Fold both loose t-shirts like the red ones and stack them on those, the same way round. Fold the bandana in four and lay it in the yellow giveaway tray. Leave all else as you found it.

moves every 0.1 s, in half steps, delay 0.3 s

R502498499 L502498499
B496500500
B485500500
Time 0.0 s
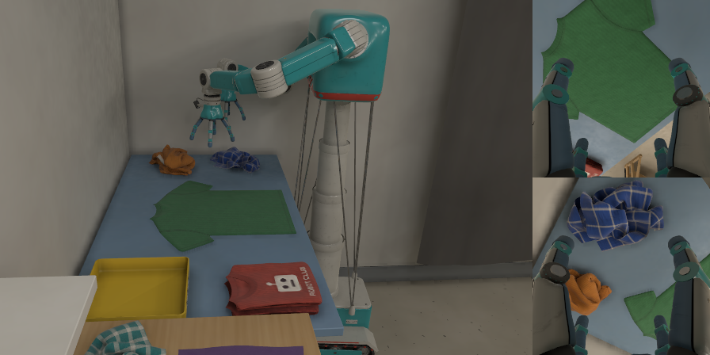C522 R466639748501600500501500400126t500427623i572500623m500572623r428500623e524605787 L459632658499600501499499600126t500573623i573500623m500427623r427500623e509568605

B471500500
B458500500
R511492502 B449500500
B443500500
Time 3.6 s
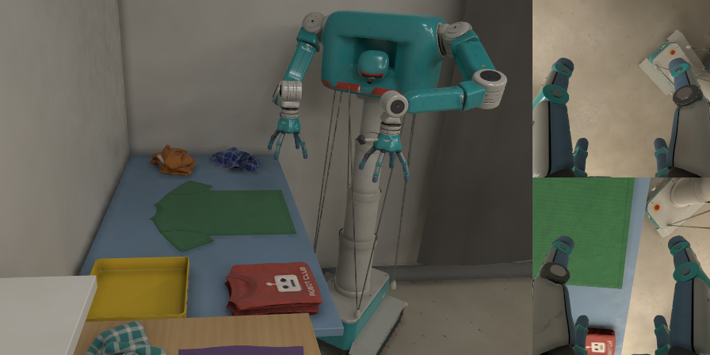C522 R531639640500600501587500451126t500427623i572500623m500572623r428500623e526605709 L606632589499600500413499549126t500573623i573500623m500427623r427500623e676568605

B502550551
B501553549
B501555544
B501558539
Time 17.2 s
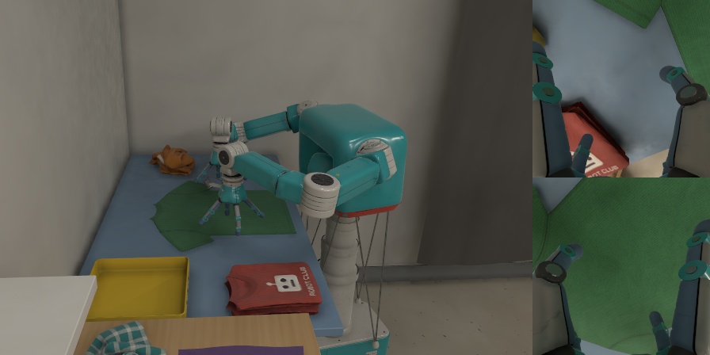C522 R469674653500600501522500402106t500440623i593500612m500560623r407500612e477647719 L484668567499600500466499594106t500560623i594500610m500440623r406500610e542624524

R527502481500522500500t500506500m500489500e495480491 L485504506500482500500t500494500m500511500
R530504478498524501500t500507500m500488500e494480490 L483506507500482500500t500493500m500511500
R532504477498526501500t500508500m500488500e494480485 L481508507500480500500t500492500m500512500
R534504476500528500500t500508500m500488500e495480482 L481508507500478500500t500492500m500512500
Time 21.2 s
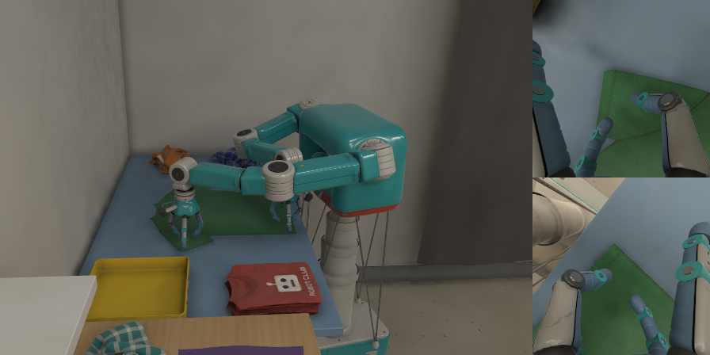C522 R527686608500600500400500490034t500476623i590500614m500524623r410500614e491641670 L448686578500600500400500490034t500524623i596500608m500477623r404500609e518631560

hold
R502500499 L502500499
R504504499 L502504499
R503508497 L501506497
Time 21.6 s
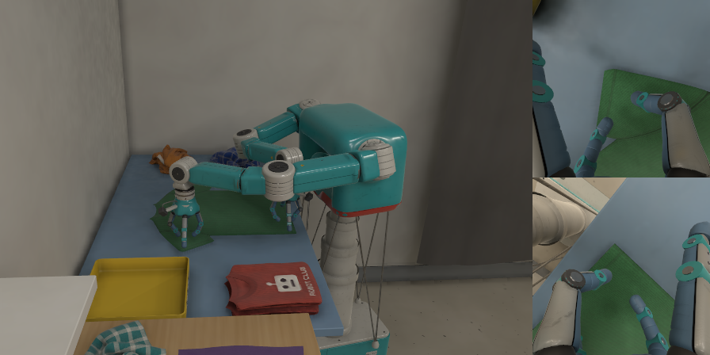C522 R527686608500600500400500490034t500476623i590500614m500524623r410500614e491641670 L448686578500600500400500490034t500524623i596500608m500477623r404500609e518631560

R503508497 L499506498
R503510497 L499508498
R503512497498502501500 L499510498
R503512497 L501512497
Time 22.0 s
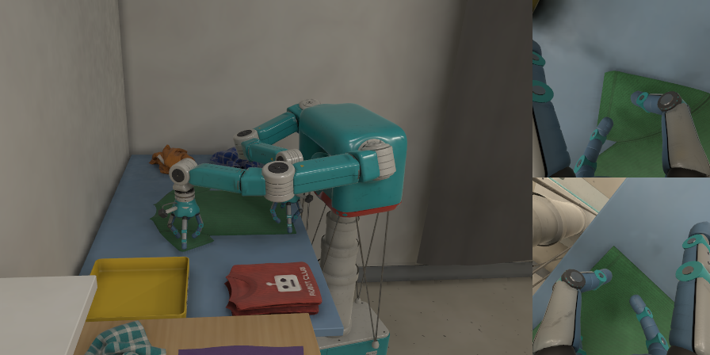C522 R527688608500600500400500490034t500476623i590500614m500524623r410500614e492642670 L448688578500600500400500490034t500524623i596500608m500477623r404500609e518632561

R505512496 L501512497
R505512496 L500510496
R503510497 L500510496
R503510497 L499510498
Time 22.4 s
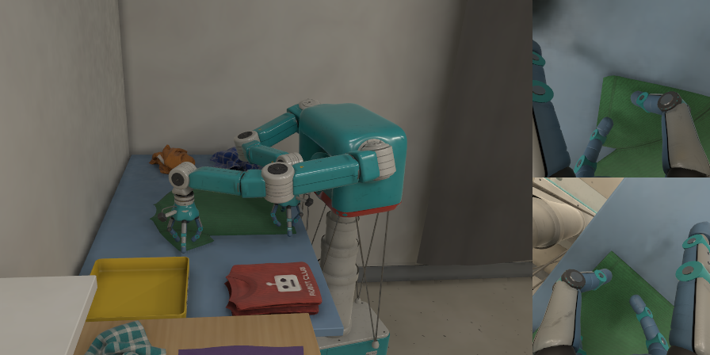C522 R528690607500600500400500491034t500476623i590500614m500524623r410500614e492643670 L447690577500600500400500490034t500524623i596500608m500477623r404500609e518633561

R503508497 L500508500
R503506497 L502506499
R504506499 L501504497
hold
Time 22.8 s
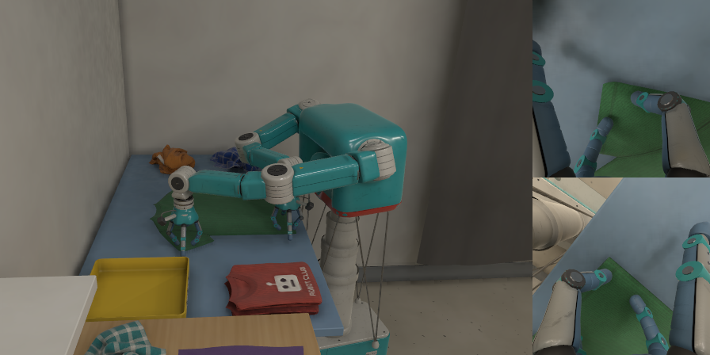C522 R528694606500600500400500491034t500476623i590500614m500524623r410500614e493645669 L447693576500600500400500490034t500524623i596500608m500477623r404500609e518634562

Lm500499500
hold
hold
R500500500 L502502499
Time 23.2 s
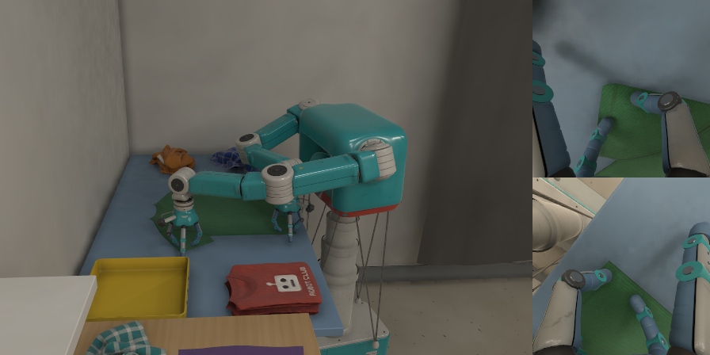C522 R528695606500600500400500491034t500477623i590500614m500524623r410500614e494645669 L447694576500600500400500490034t500523623i596500608m500477623r404500609e518634563

R500502500 Lm500499501
R502504499
hold
R500502500 L502504499t500501501
Rt500499500
Lm500498501
hold
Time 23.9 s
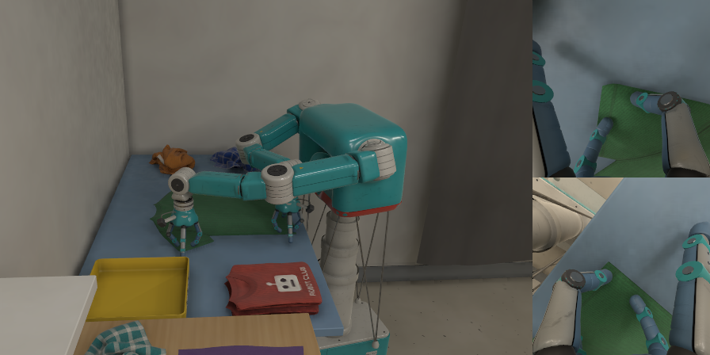C522 R528695606500600499400500491033t500477623i590500614m500523623r410500614e494646669 L447694576500600500400500490033t500523623i596500608m500477623r404500609e518635563

Rt500503500i506500495m500496500r494500495 Lt500496501m500503501
Rt500504500 Lt500495500m500504500
R498502501m500496500 Lt500495500m500505500
Rt500504500m500496500 Lt500494500m500505500
R496502500t500503501i502500498m500496501r498500498 Lt500495500m500505500
R494502500t500503501m500496501 Lt500495500m500504500
R494502500t500504500m500496500 Lt500495500m500504500
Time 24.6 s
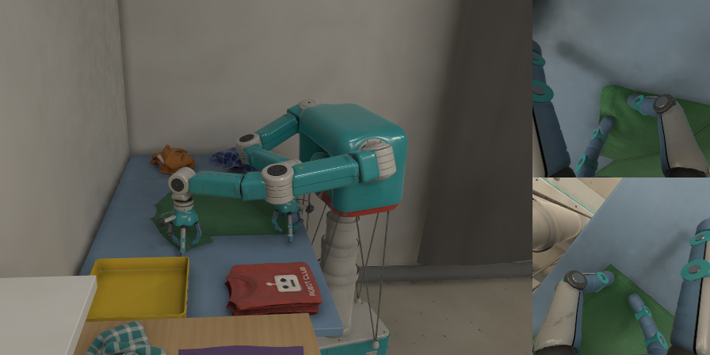C522 R528695606500600499400500491026t500481622i595500610m500520623r405500610e494646669 L447694576500600500400500490024t500518623i596500608m500480623r404500609e518635563

R496502500t500504500m500495500 Lt500496500m500504500
R496502500t500504500m500495500 Lt500496500m500504500
R494502500t500504500 Lt500496501m500504501
R494502500t500504500m500495500 Lt500496501m500504501
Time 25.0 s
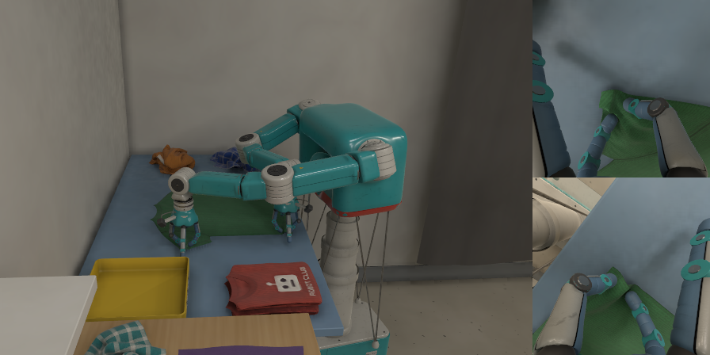C522 R527695605500600499400500491016t500486623i594500610m500515623r406500610e493646670 L447694576500600500400500490012t500510623i596500608m500486623r404500609e518635563

R496502500t500504500m500496500 Lt500496500m500504500
R496502500m500496500 Lt500495500m500505500
Rt500504500m500495500 Lt500495500m500502500
Rt500504500m500495500 Lt500495497m500508496
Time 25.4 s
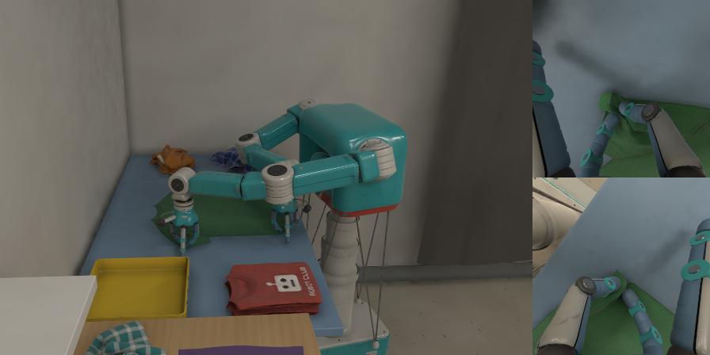C522 R526695605500600499400500491006t500491623i594500610m500510623r406500610e493645670 L447694576500600500400500490002t500505623i596500608m500490623r404500609e518634563

Rt500501500m500497500 Lt500484489i497500503m500524485r503500503
Rt500512494i501500499m500483490r499500499 Lt500475480i495500504m500536471r505500504
Rt500522485i498500501m500470476r502500501 Lt500472477i495500504m500538466r505500504
Rt500528478i496500504m500463465r504500504 Li495500504r505500504
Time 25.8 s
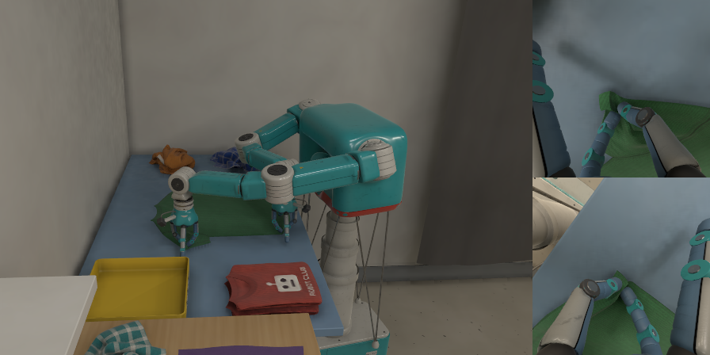C522 R525695605500600499400500491002t500492624i594500610m500508624r406500610e493645670 L447694576500600500400500490000t500504624i596500608m500490624r404500609e518634563

Ri495500504r505500504 Li495500504r505500504
Ri495500503r505500503 Li495500504r505500504
R500502500i496500503r504500503 L502504499i494500504r506500504
R501494502503500501500i495500503r505500503 L503496501i494500504r504500502
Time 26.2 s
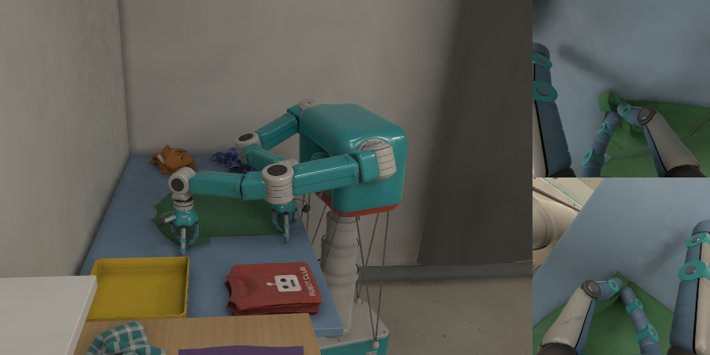C522 R525695605500600499400500491000t500493623i590500614m500507624r410500614e493645670 L447694576500600500400500490000t500503623i591500613m500490624r410500614e518634563

R499486503i495500503r505500503 L503486501i495500503r502500501
R501480502i497500502r503500502 L501476504i495500503r504500502
R501478504i496500502r504500502 L500470506r505500503
R500478506 L501468508
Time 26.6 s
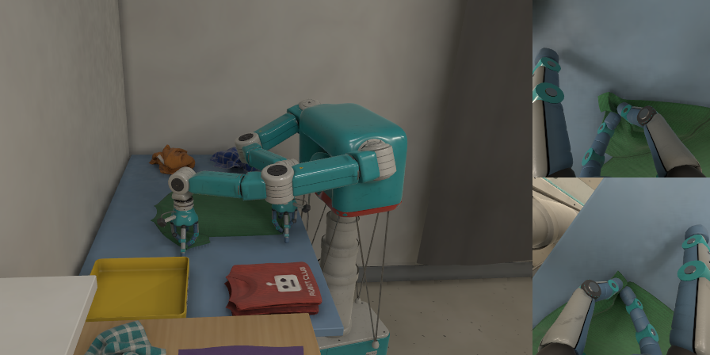C522 R525695605500600500400500491000t500493623i586500617m500507624r414500617e493645670 L447694576500600500400500490000t500503623i585500617m500490624r416500618e518634563

R501478508i498500501r502500501 L500466511i498500501r504500502
R501476513i497500501r503500501e490484506 L499464513
R501474514 L500464517
R500476517i497500501r503500501 L499464520i499500500r502500501
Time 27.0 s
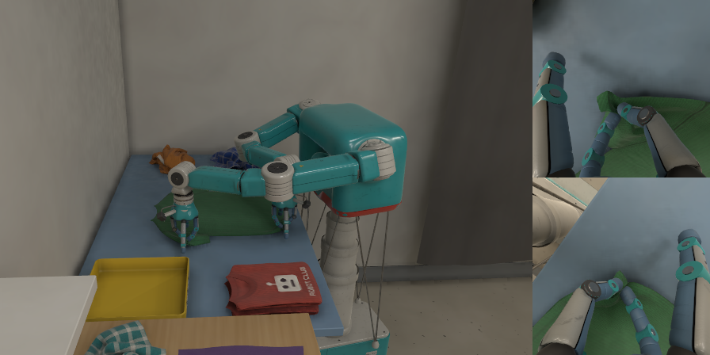C522 R525691606500600500400500491000t500493623i581500620m500506624r420500620e492643670 L447689577500600500400500490000t500503623i580500620m500490624r420500620e517632562

R501478519i497500501r503500501 L500462522
R500480522 L499464524i498500501
R500480522e485480512 L498464527i497500501
R501482523e482472515 L498466529
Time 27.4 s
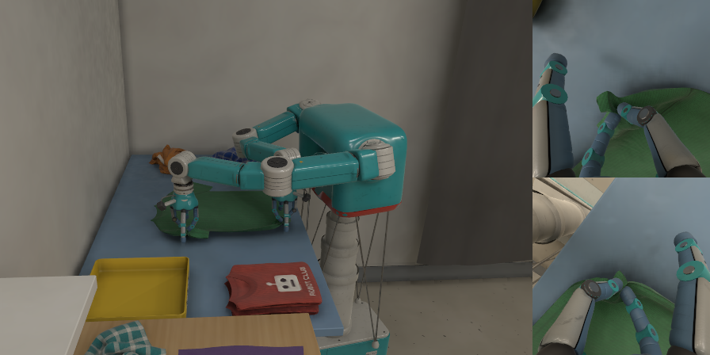C522 R525685610500600500400500491000t500493623i577500621m500506624r423500621e490640672 L446681581500600500400500490000t500503623i578500621m500490624r423500621e516627564

R501484523e483476517 L499468530
R501490525 L499472530
R499492524 L499474530
R499494524 L499476530
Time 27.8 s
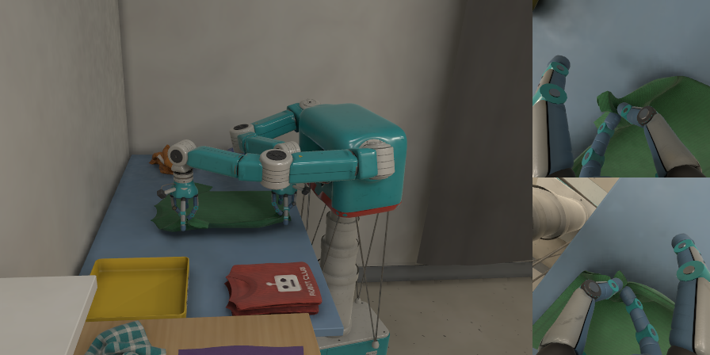C522 R525682614500600500400500491000t500493623i575500622m500507624r425500622e486635675 L446673587500600500400500490000t500503623i575500622m500490624r424500622e515623568

R500496522 L499478530
R502498521 L498482529
R501498519 L499484526
R499500515 L500486522
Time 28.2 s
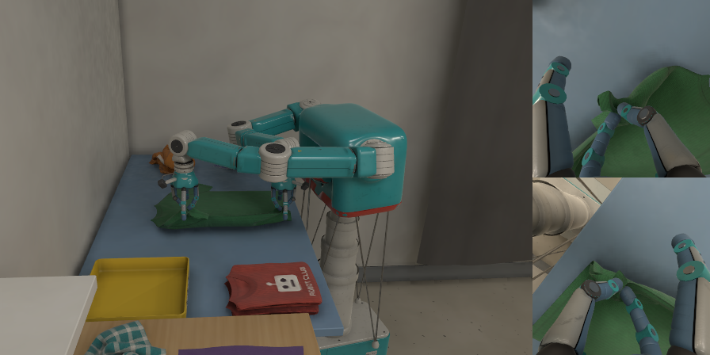C522 R524681619500600500400500491000t500493623i575500622m500507624r425500622e484635678 L445669593500600500400500491000t500503623i575500622m500490624r424500622e514621572

R501500513 L499490520
R501500508 L501494513
hold
L502496499
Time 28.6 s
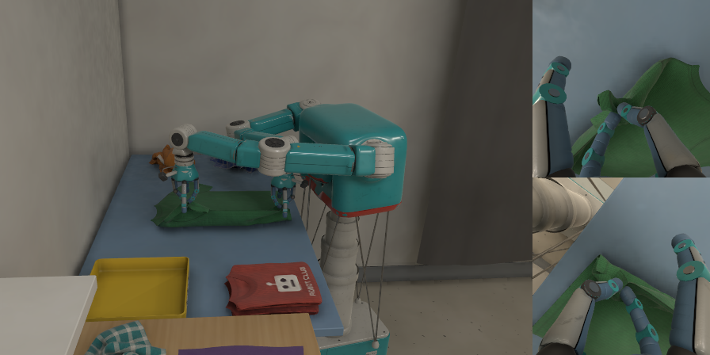C522 R524681623500600500400500491000t500493623i575500622m500507624r425500622e483636681 L445666598500600500400500490000t500503623i575500622m500490624r424500622e514619578

hold
hold
hold
hold
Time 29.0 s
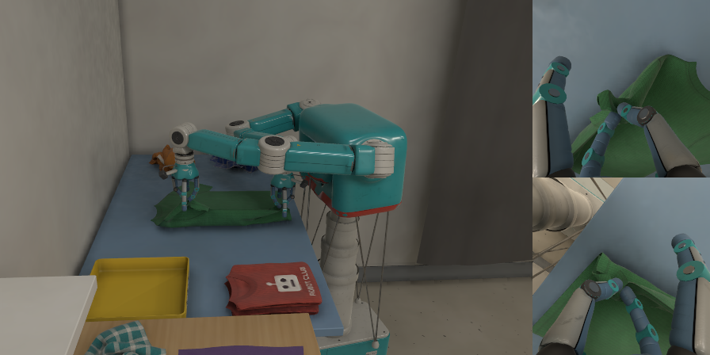C522 R524681624500600500400500491000t500493623i575500622m500507624r425500622e483636682 L444666600500600500400500490000t500503623i575500622m500490624r424500622e514618579

hold
hold
hold
R502496499 L503498497 B500500499
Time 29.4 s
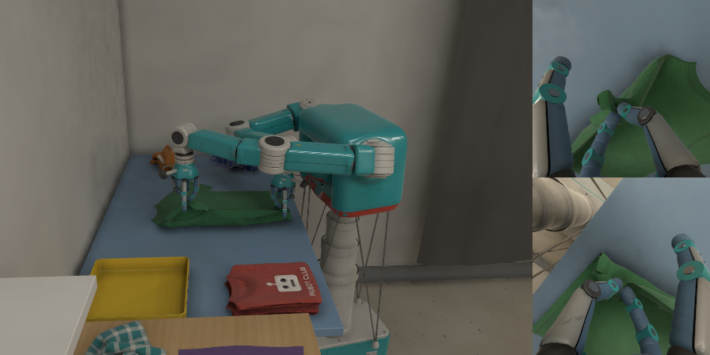C522 R524681624500600500400500491000t500493623i575500622m500507624r425500622e483636682 L444666600500600500400500490000t500503623i575500622m500490624r424500622e514618580

R504496499 B500500496
R503498497500498500500 L504496494 B500500493
R504498499 L504496494500498500500 B500500489
R506498498500498500500 L505496492 B500500486
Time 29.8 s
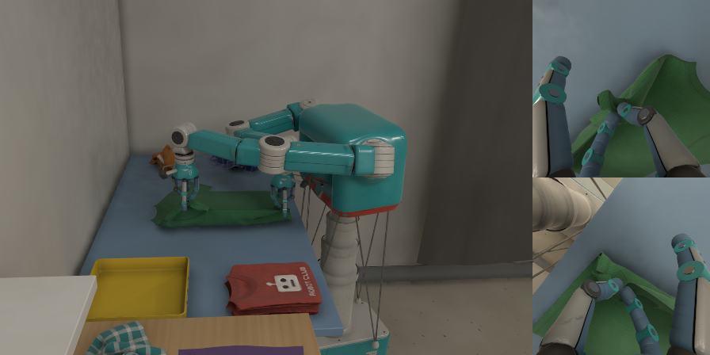C522 R524681624500600500400500491000t500493623i575500622m500507624r425500622e483636682 L445666599500600500400500491000t500503623i575500622m500490624r424500622e514619579

R505498496500498500500 L508496488500498500500 B500499483
R503498492500496500500 L510498481500496500500 B500499482
R507496491500494500500 L512498476500494500500 B500498481
R509496490500492500500 L514498471500492500500 B500497480
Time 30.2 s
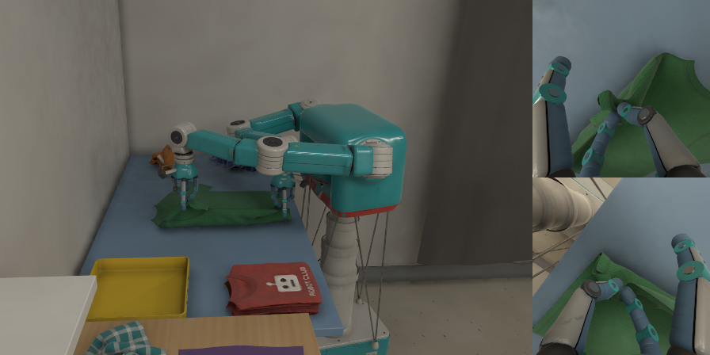C522 R524681624500600500400500492000t500493623i575500622m500507624r425500622e484636684 L443666601500600500400500492000t500503623i575500622m500490624r424500622e511619577

R508498488501492502500 L516496468500492500500 B500496478
R508498488501492502500 L515498466500492500500 B500495477
R510498487498492501500 L516496464500492500500 B500494477
R509498486498492501500 L517496461500492500500 B500493478
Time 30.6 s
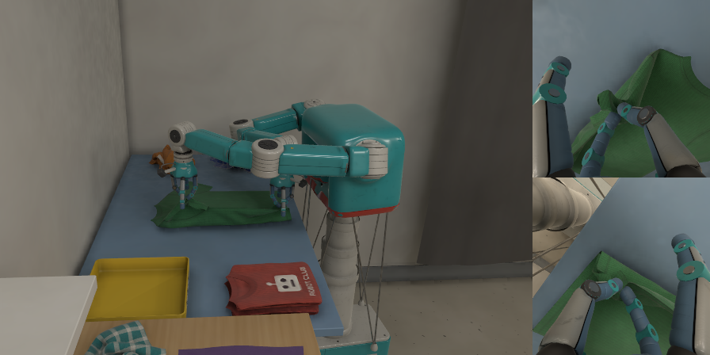C522 R523681625500600501400500493000t500493623i575500622m500506624r425500622e488636687 L443666603500600500400500493000t500503623i575500622m500490624r424500622e508620572

R511498485500492500500 L519498460500492500500 B500492478
R511496485500492500500 L519498460500490500500 B499491478
R510496487500490500500 L517496461500490500500 B499490478
R512498487500492500500 L516496464502492499500e511512461 B500489477
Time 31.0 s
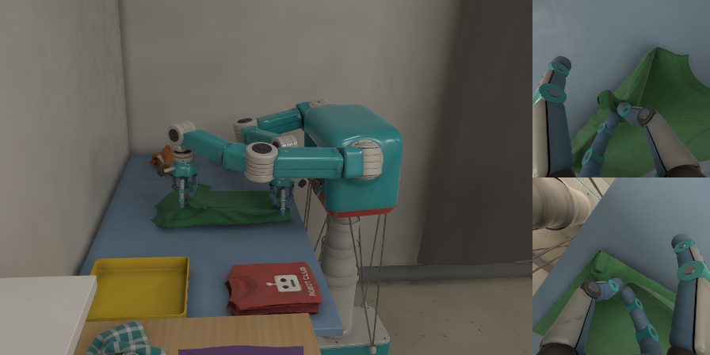C522 R523681625499600500400499494000t500493623i575500622m500507624r425500622e490635689 L442666604500600500400500494000t500503623i575500622m500490624r424500622e504621568

R510498487500492500500 L515498466502494499500 B500488479
R508498486500492500500 L514500464499492498500 B500487483
R512496487500492500500 L518496463500492500500 B500486484
R509498490500492500500 L516494470500492500500 B500486487
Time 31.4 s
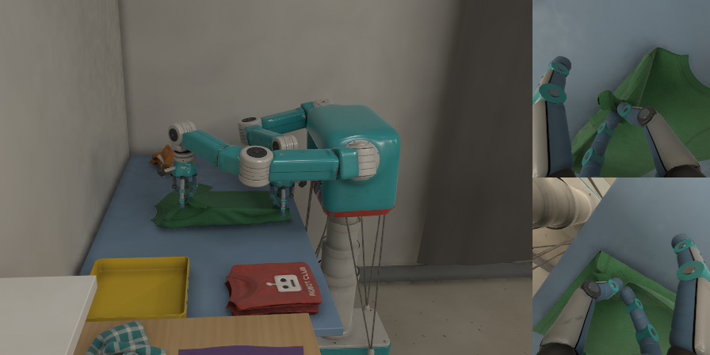C522 R523681625499600500400499495000t500493623i575500622m500507624r425500622e495635691 L442666605500600501400500495000t500503623i575500622m500490624r424500622e500623561

R507498491500494500500 L513496473500494500500 B500485488
R508498493500496500500 L511498479500496500500 B500484490
R507498495500496500500 L509498484500496500500 B500484492
R505498496 L508496486500496500500
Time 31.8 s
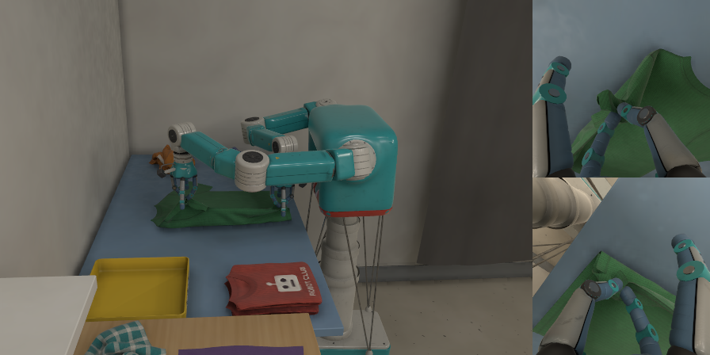C522 R523681625500600501400500493000t500493623i575500622m500507624r425500622e498634691 L443666602500600500400501493000t500503623i575500622m500490624r424500622e498623557

R503496497500498500500 L507496491
R503496497500498500500 L505496492500498500500
L505496492
R502498499500498500500 L504498494500498500500
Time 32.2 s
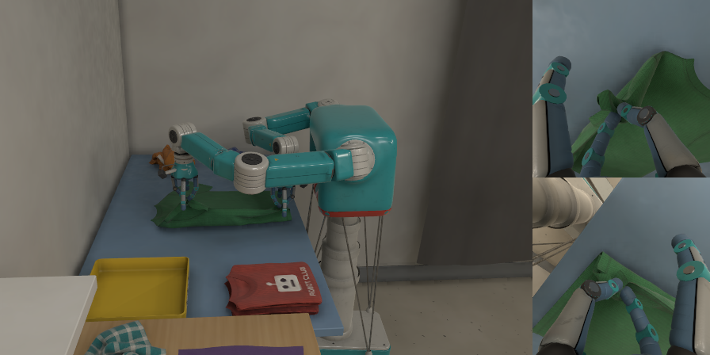C522 R524681624500600501400500492000t500493623i575500622m500507624r425500622e499634691 L444666601500600500400500492000t500503623i575500622m500490624r424500622e498624555

R502498499
hold
hold
B500500500
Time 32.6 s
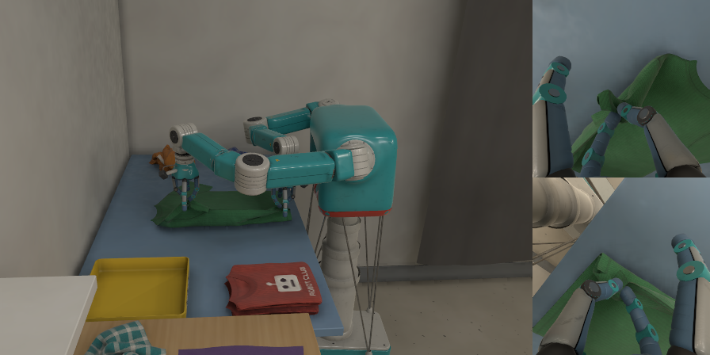C522 R524681624500600501400500491000t500493623i575500622m500507624r425500622e499634691 L445666600500600500400500491000t500503623i575500622m500490624r424500622e499624553

hold
R503498501 L502494506
R501498502 L500492511
R500500504 L499490520
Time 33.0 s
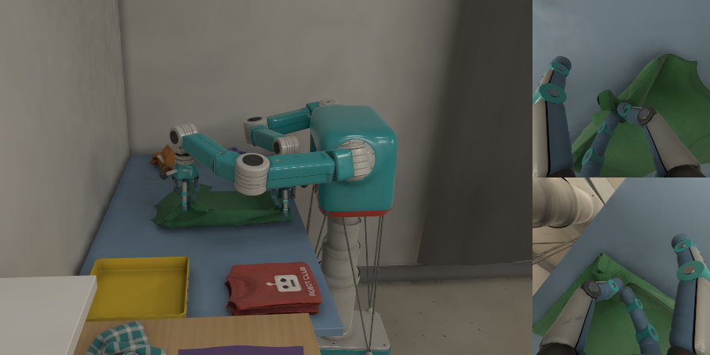C522 R525681624500600501400500491000t500493623i575500622m500507624r425500622e500634691 L445666600501600500400501491000t500503623i575500622m500490624r424500622e499624554

R502500506 L499488526
R503500507 L497488531
R501500508 L496490534
R499500509 L497492537
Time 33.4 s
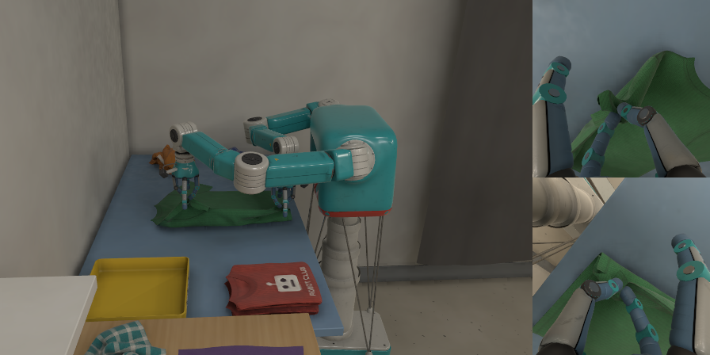C522 R524681624500600501400500491000t500493623i575500622m500507624r425500622e499634691 L444665603501600500400501491000t500503623i575500622m500490624r424500622e498623557

R500502506 L496492540
R501502508 L497496542
R501502508 L498500544
R499502509 L497504546
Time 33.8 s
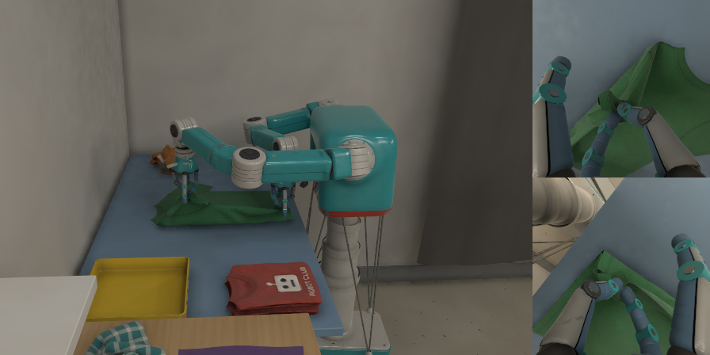C522 R524682626500600501400500491000t500493623i575500622m500507624r425500622e498635693 L443663611501600500400501491000t500503623i575500622m500490624r424500622e496622564

R500504506 L497508548
R500504506 L499516548
R501504508 L499522548
R501504508 L498524546
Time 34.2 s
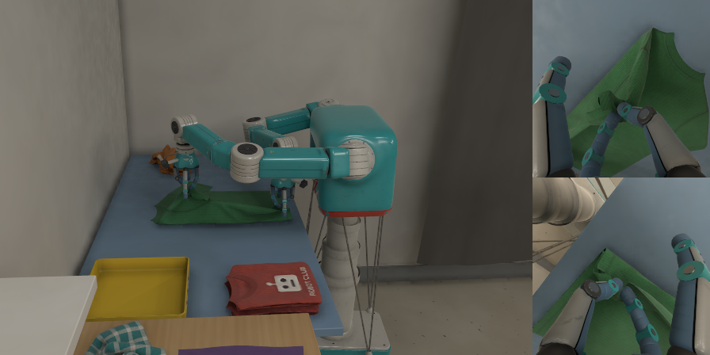C522 R524683628500600501400500491000t500493623i575500622m500507624r425500622e498636694 L442664619501600500400501491000t500503623i575500622m500490624r424500622e494622570

R500504506 L498526546
R500504506 L498526539
R500506506 L499528535
R500506504 L497528531
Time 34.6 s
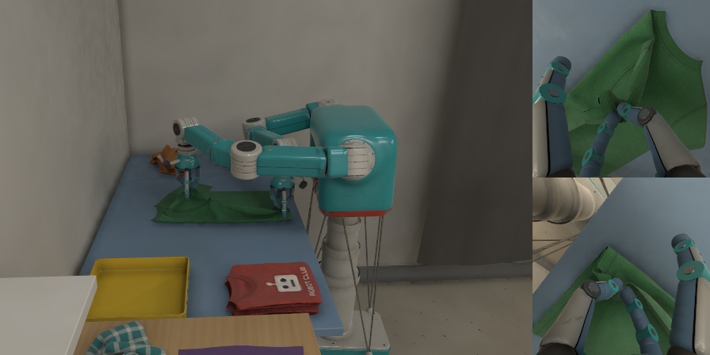C522 R524684629500600501400500491000t500493623i575500622m500506624r425500622e498637696 L442669629501600500400501491000t500503623i575500622m500490624r424500622e494623580

R501506504 L498530529
R501506504 L499530526
R501506504 L501530523
R501504504 L501528519
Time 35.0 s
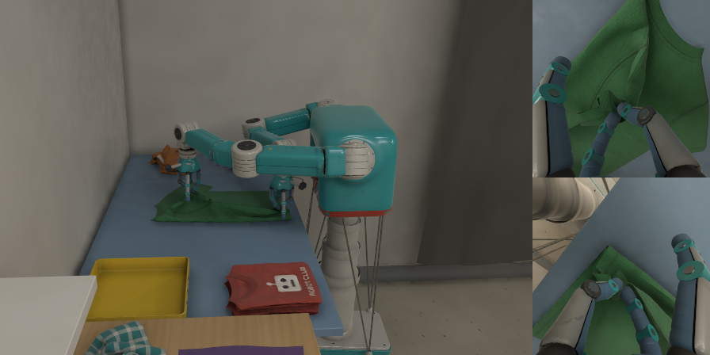C522 R523686630500600501400500491000t500493623i575500622m500507624r425500622e497638697 L441676638501600500400501491000t500503623i575500622m500490624r424500622e495627591

R501504504 L500526517
R501502502 L499522515
R501502502 L501520513
L503514507499500503500
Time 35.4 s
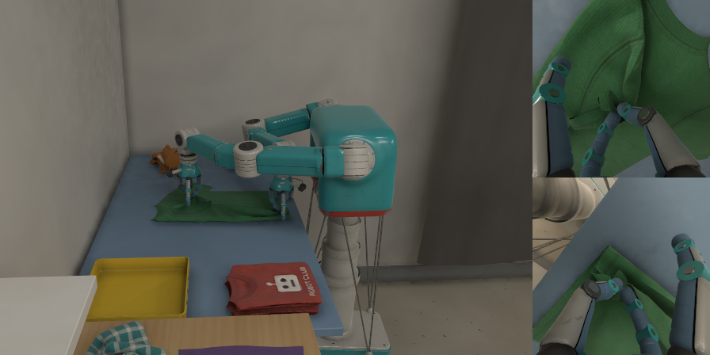C522 R523688631500600501400500491000t500493623i575500622m500506624r425500622e497639698 L441684643501600500400501491000t500503623i575500622m500490624r424500622e496629597

hold
hold
hold
hold
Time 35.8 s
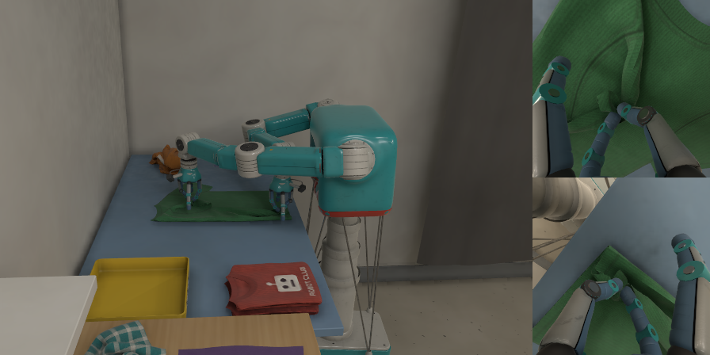C522 R523689632500600501400500491000t500493623i575500622m500506624r425500622e497639699 L441688645500600500400500491000t500503623i575500622m500490624r424500622e497631600

R502496499 L501490497
R503494497 L500484494
R502490493 L501478491
R503488492 L502476489
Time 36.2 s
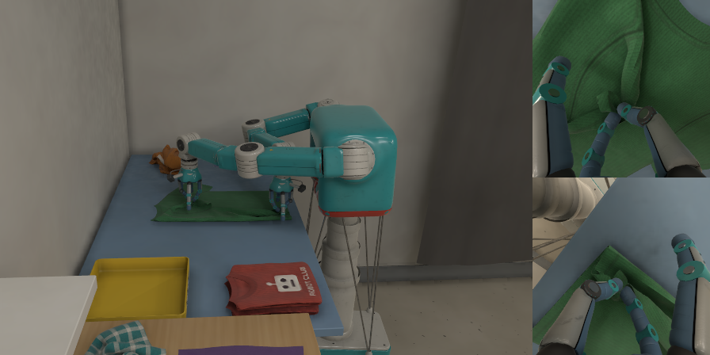C522 R523689632500600501400500491000t500493623i575500622m500506624r425500622e497639698 L441688645500600500400500491000t500503623i575500622m500490624r424500622e497631599

R503488490 L502474484
R503490490 L504474481
R502492489 L503476480
R504494488 L502478478
